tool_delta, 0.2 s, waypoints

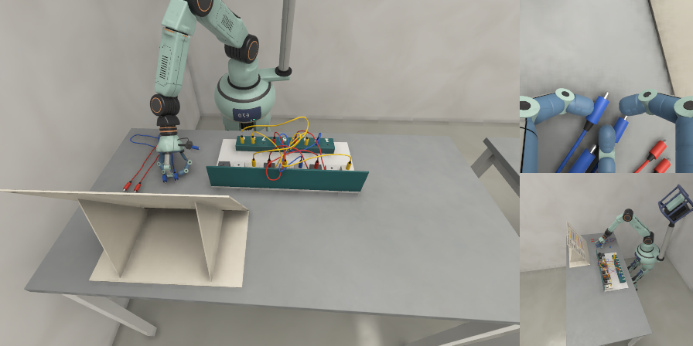R -328 672 594, 3 81 -58, -83 -30 -46, 30, tips 0 -23 132, 20 11 133, -19 12 132. Base. Camera 688, -2 74 67, 100 2 0

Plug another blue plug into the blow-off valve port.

R499497503504504493501t500500500i500500500m500500500 B500500500
